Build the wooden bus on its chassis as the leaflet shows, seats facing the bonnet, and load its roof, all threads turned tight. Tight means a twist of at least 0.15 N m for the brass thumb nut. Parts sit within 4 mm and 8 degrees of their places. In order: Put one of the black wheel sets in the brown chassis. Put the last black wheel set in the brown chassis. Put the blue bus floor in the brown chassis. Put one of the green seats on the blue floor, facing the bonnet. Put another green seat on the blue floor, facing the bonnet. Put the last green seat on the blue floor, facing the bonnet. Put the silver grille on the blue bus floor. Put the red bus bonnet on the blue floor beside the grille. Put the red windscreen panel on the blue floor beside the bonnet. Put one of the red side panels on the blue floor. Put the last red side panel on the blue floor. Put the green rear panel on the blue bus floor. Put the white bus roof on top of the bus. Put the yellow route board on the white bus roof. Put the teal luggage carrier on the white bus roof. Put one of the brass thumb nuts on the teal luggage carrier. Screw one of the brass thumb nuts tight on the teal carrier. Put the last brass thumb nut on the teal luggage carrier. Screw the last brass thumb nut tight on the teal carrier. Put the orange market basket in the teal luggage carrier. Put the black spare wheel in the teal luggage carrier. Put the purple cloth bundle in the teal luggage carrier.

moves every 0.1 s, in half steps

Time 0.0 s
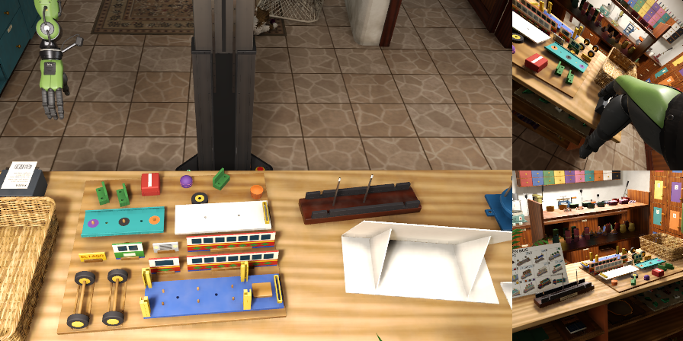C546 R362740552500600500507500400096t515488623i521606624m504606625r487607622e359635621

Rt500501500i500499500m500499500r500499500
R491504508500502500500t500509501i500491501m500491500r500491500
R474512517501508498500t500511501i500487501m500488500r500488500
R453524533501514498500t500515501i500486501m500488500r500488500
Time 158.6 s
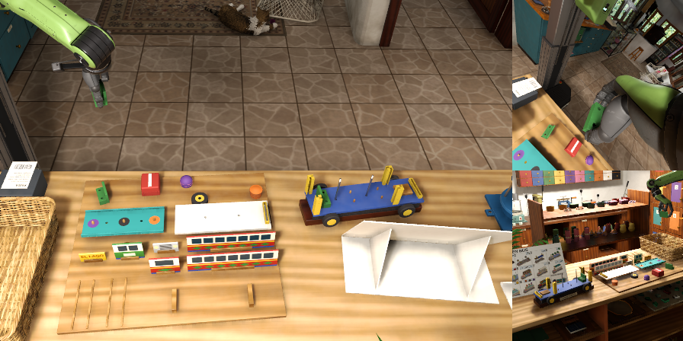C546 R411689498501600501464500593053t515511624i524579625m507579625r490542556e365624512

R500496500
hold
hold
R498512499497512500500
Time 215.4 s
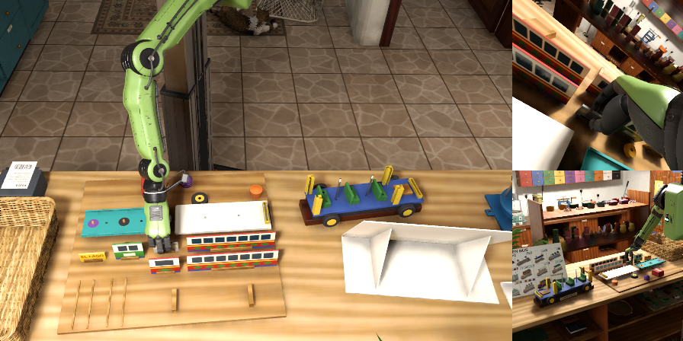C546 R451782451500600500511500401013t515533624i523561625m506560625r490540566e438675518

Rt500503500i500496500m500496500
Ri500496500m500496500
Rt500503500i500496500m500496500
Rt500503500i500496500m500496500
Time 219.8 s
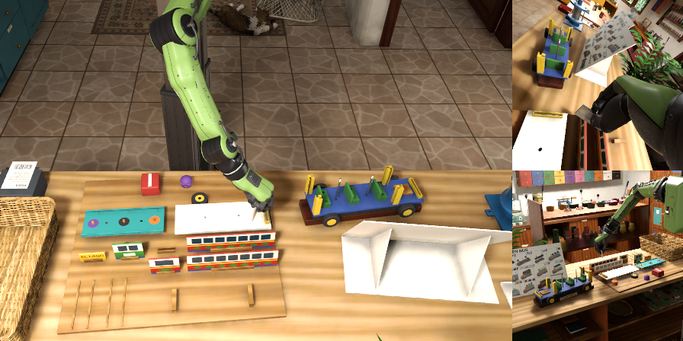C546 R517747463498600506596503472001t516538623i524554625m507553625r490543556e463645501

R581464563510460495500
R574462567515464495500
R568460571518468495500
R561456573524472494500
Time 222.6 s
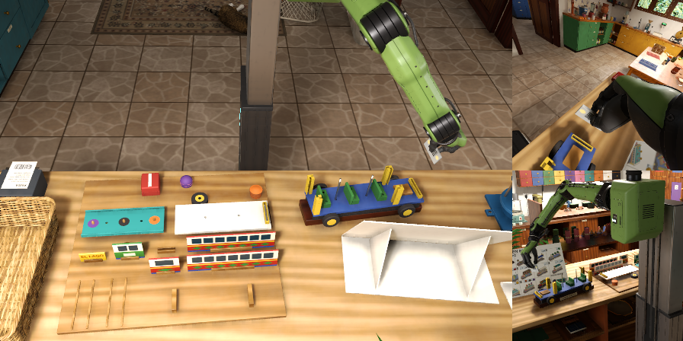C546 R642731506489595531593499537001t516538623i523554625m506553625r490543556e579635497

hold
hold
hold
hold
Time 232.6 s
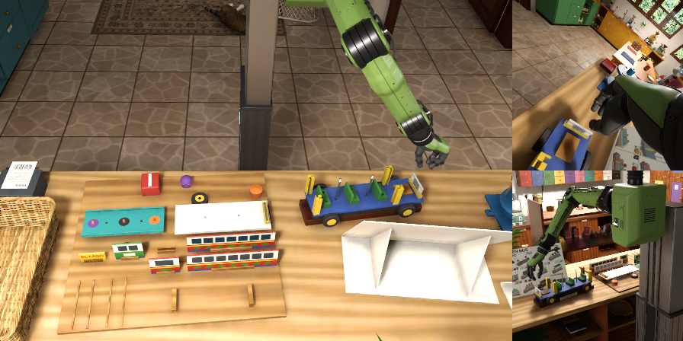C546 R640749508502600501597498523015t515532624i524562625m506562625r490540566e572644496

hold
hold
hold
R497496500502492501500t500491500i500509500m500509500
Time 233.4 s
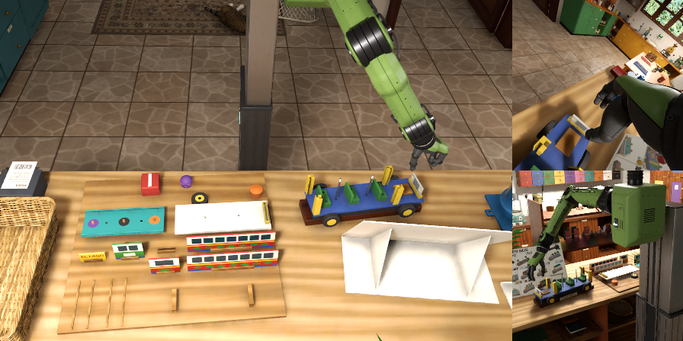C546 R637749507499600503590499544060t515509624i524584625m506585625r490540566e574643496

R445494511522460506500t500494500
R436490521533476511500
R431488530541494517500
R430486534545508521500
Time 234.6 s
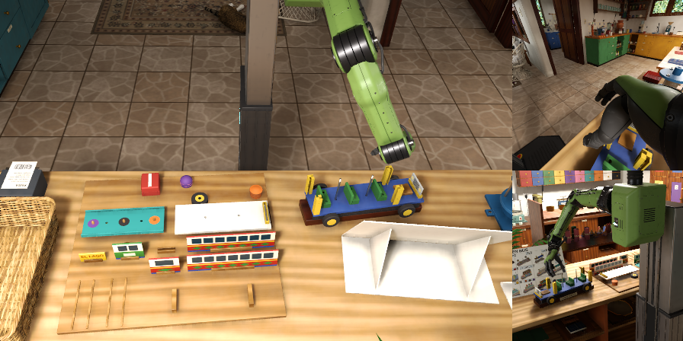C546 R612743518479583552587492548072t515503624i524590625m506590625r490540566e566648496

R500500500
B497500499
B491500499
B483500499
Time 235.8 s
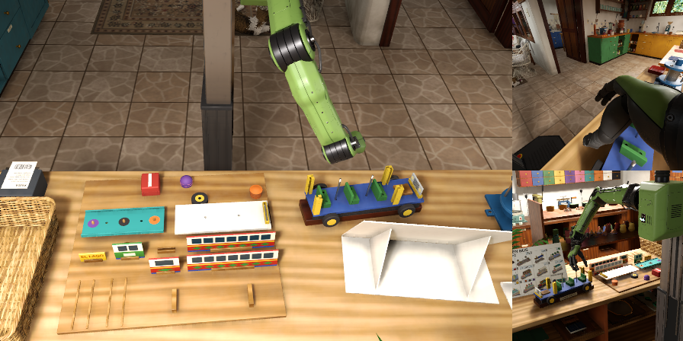C546 R572744516479583552588492547072t515503624i524590625m506590625r490540566e529648494

B435500497
B432500497
B429501496
B427501496
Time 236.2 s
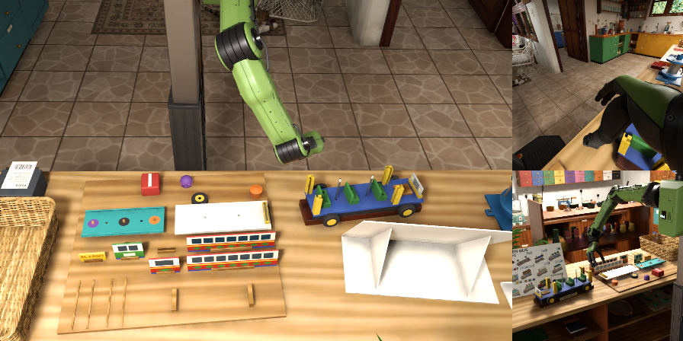C546 R541744515480583552588492546072t515503624i524590625m506590625r490540566e499648494

B426500498
B425500500
B425500498
B426500496
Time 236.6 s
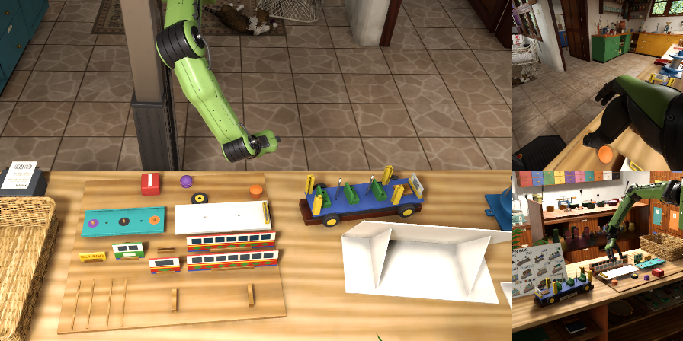C546 R513743514480583552588492546072t515503624i524590625m506590625r490540566e467648493

B427500497
B429500496
B431500497
B434500497
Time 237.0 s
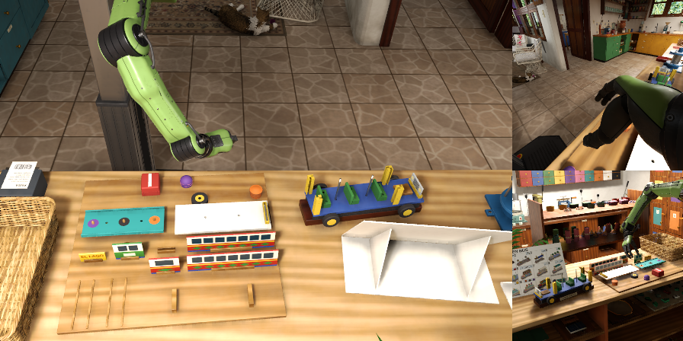C546 R478743513481583553589492545072t515503624i524590625m506590625r490540566e435648493

B438500497
B442501497
B447500497
B452500499
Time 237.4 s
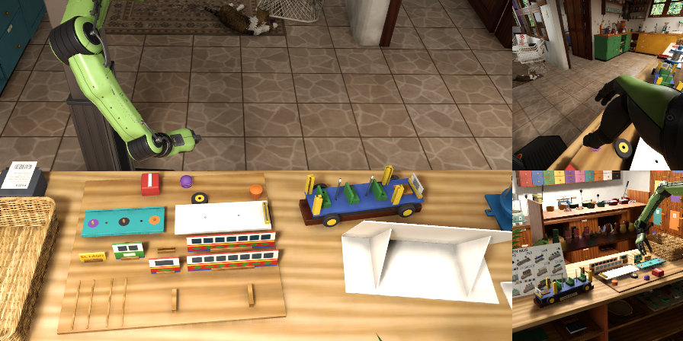C546 R453743513482583553589492544072t515503624i524590625m506590625r490540566e409648492

B457500499
B463500498
B469500499
B476500499
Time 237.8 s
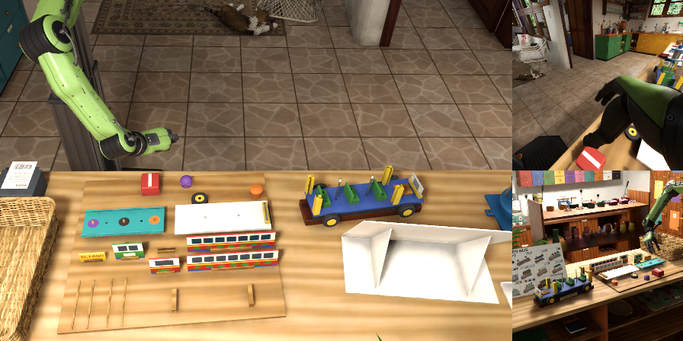C546 R438743513482583553589492544072t515503624i524590625m506590625r490540566e393648492

B483500500
B490500500
hold
hold
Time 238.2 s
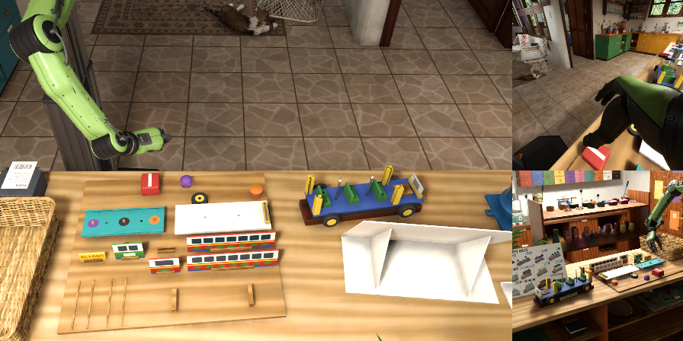C546 R434743513482583553590492544072t515503624i524590625m506590625r490540566e387648492

R502504501497500500500
R500526503487506499500
R496548505476512500500
R493556505470514501500
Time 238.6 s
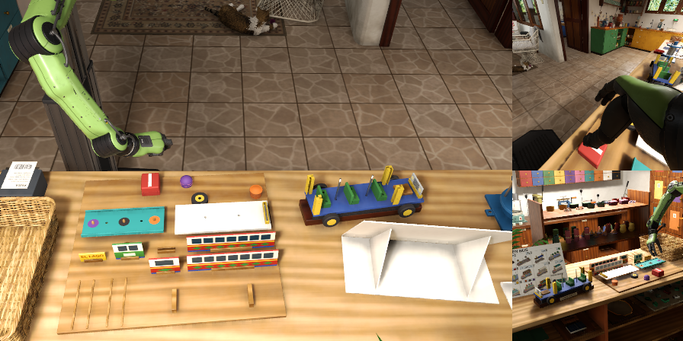C546 R434750513484588544592497540072t515503624i524590625m506590625r490540566e386649493

R493556502469514502500
R490552499468514504500
R487544499469512502500
R492524501480506501500
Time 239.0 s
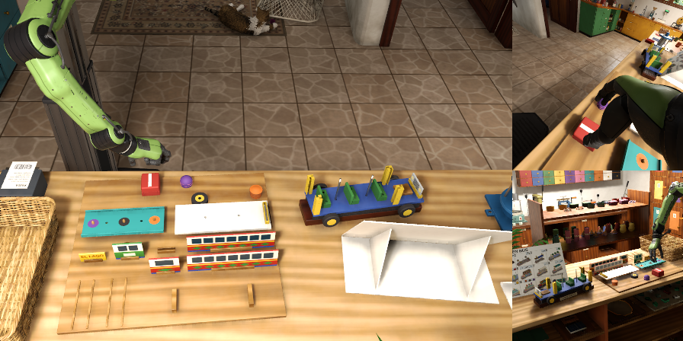C546 R432761512486596525595506531072t515503624i524590625m506590625r490540566e383650493

R497508500
hold
hold
R500506500
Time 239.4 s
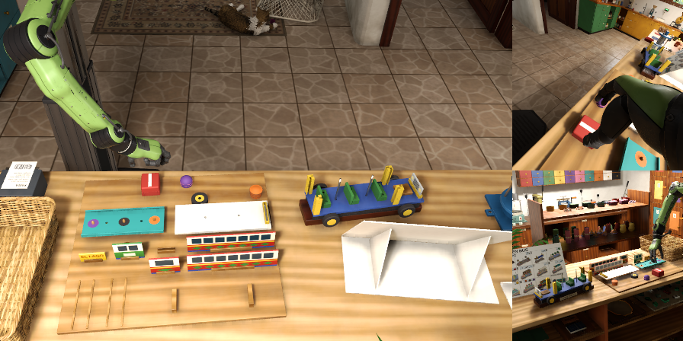C546 R432761512486596524595506531072t515503624i524590625m506590625r490540566e383650493

R498518499500502500500e497520500
R497536500e497534500
R500548500500500500500e497544500
R502552501e497548500
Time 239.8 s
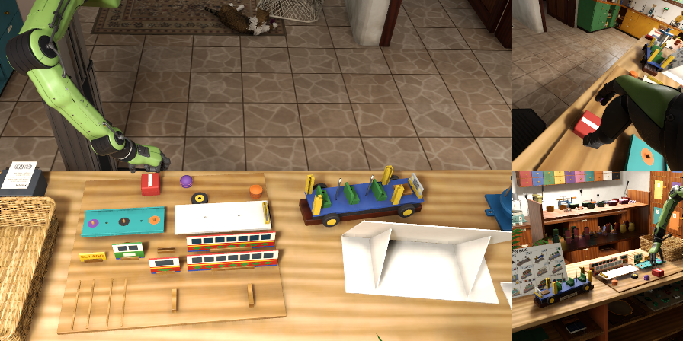C546 R431769512486596524595506530072t515503624i524590625m506590625r490540566e382657493

R503546500e500546500
R503532500e503534500
R502514501
hold
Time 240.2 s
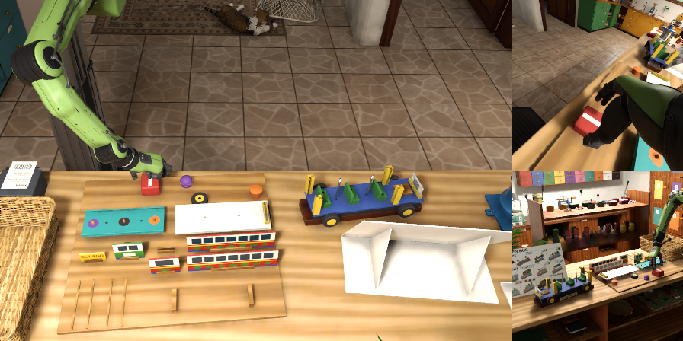C546 R432775512486596524595506530072t515503624i524590625m506590625r490540566e382664493

hold
hold
hold
R502506501494502500500
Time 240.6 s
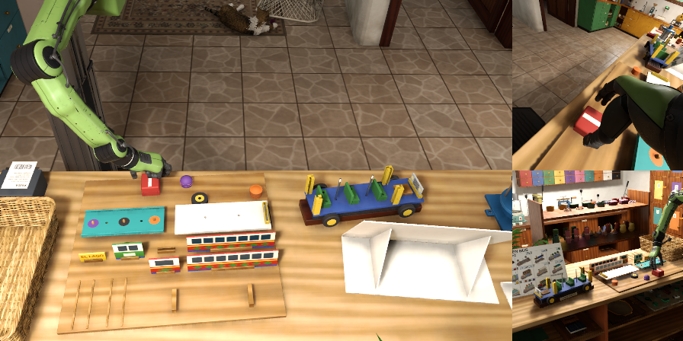C546 R432774512486596524595506530072t515503624i524590625m506590625r490540566e382664493

R500512503487504502500
R497516503480506501500
R499518502477508499500
R497518500481510494500
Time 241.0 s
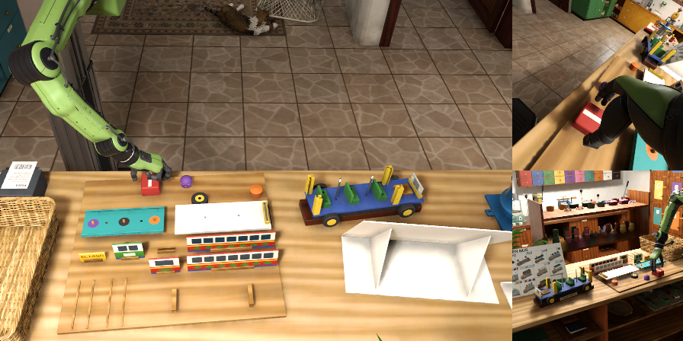C546 R431778512487598512596510525072t515503624i524590625m506590625r490540566e381665493

R496518499485510490500
R496518502486510485500
R497518503488508487500
R498516506489506491500
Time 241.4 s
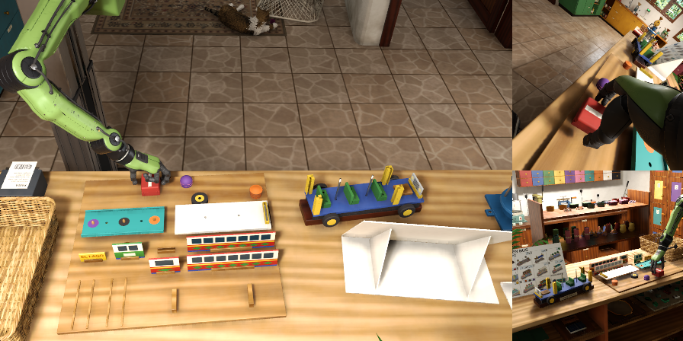C546 R431782511497600502599503517072t515503624i524590625m506590625r490540566e369673496

R502512507492506493500
R503508505
hold
R500500500
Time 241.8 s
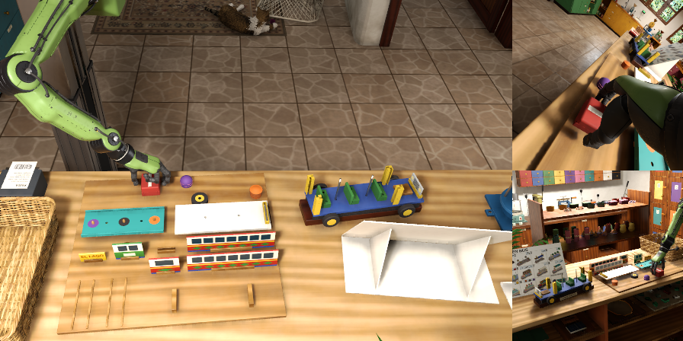C546 R431783512499600500599501515072t515503624i524590625m506590625r490540566e365677498

Rt500507500i500495500m500495500
hold
Rt500506500i500495500m500495500
Rt500505500i500495500m500495500
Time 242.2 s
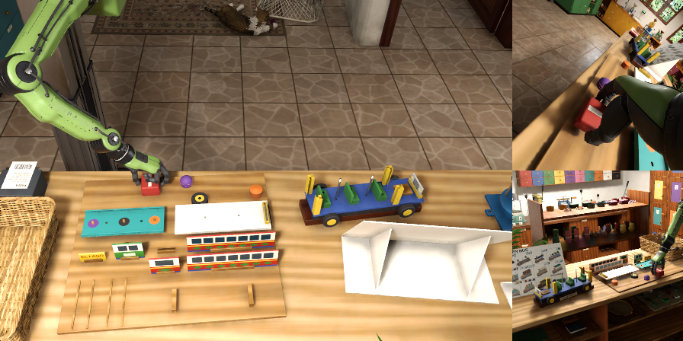C546 R431783512499600500599501515060t515510624i524585625m506585625r490540566e365677498

Rt500505500i500495500m500495500
Ri500495500m500495500
Rt500504500i500495500m500495500
Rt500503500i500499500m500499500
Rt500510499i500496499m500497499r500501498
Rt501517498i499494499m500494498r500500497
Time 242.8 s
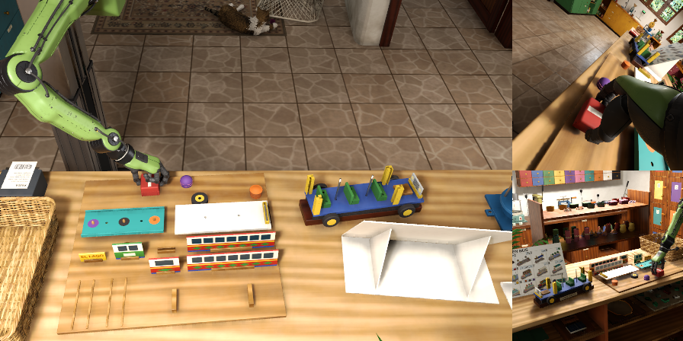C546 R431783512499600500599501515053t515513624i524581625m506581625r490540565e365677498

Rt501518497i499492499m500492498r500500497
Rt501518497i499491499m500491498r500500497
Ri499490499r500500497
hold
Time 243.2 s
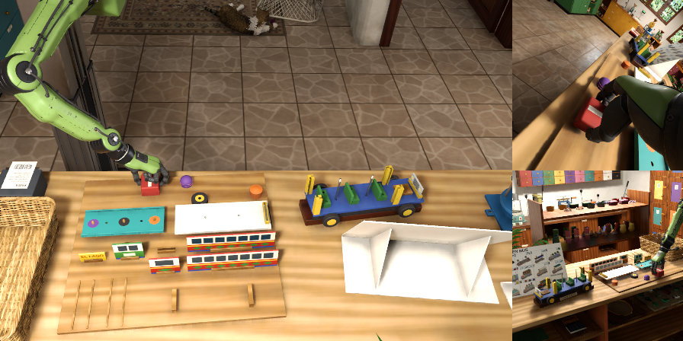C546 R431783512499600500599501515051t515514624i524580625m506580625r490540561e365677498

Rr500501497
R500494500e500494500
R500480500e500482500
R500464500r500501498e500466500
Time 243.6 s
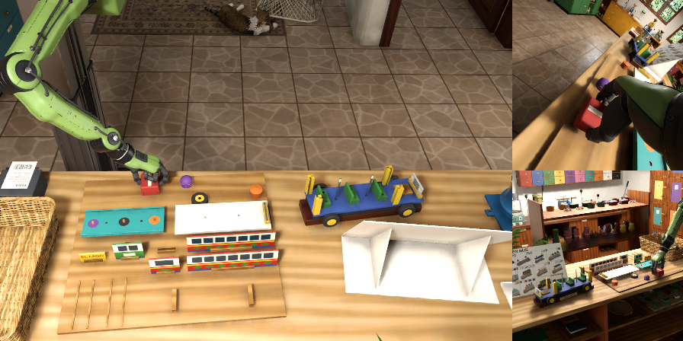C546 R431782512499600500599501515051t515514624i523580625m506580625r490541558e365675498

R499456502e500456500
R499458502e500458500
R499470502r500501499e500470500
Re499488502
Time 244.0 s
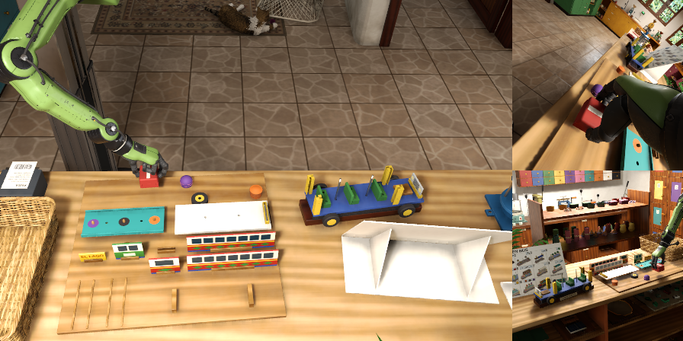C546 R431774512499600500599501515051t515514624i523580625m506580625r490542557e365667498

R500498500
hold
hold
R501490498499498507500
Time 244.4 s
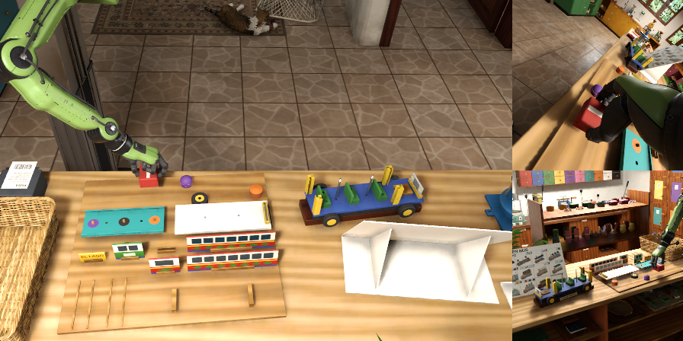C546 R431773512499600500599501515051t515514624i523580625m506580625r490543556e365667498

R503480497497500513500
R513476501495506514500
R520478504496516510500
R527484505498530499500
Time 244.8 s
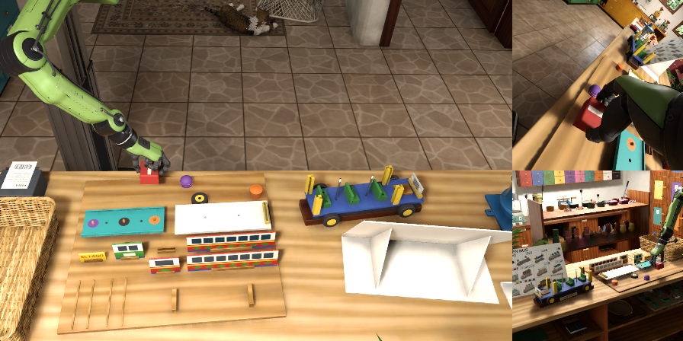C546 R432769512491600498599509512051t515514624i523580625m506580625r490543556e374659495

R533492505499542489500
R534496503499550483500
R534496501498552485500
R535494499498552487500
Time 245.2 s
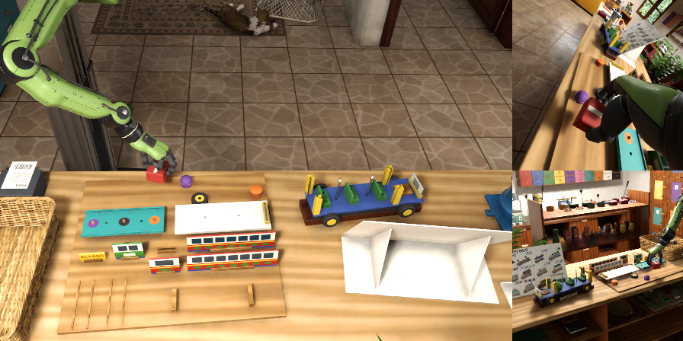C546 R440768512499600499597501476051t515514624i523580625m506580625r490543556e365670499

R540492500496552489500
R542488497497554492500
R544486496495554493500
R548482491495554496500
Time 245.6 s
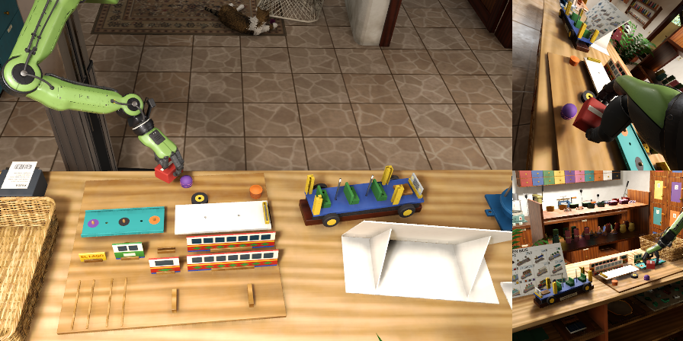C546 R447766512504600497583495444051t515514624i523580625m506580625r490543556e361687509

R553476488497554497500
R558466482497554500500
R564456476499554502500
R565444469499552502500
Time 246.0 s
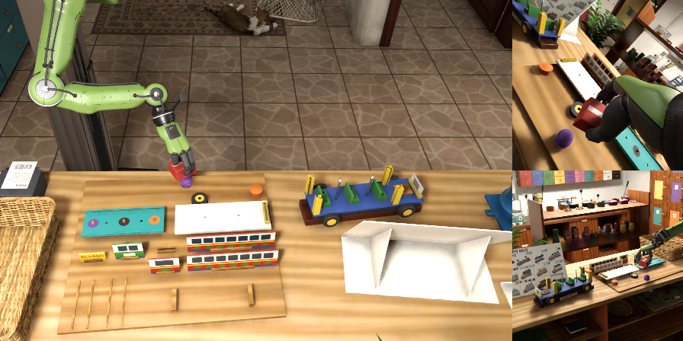C546 R459760509503600494555493416051t515514624i523580625m506580625r490543556e373704519

R561434463497548503500
R552426455497544503500
R544424453496538502500
R530434457496528502500
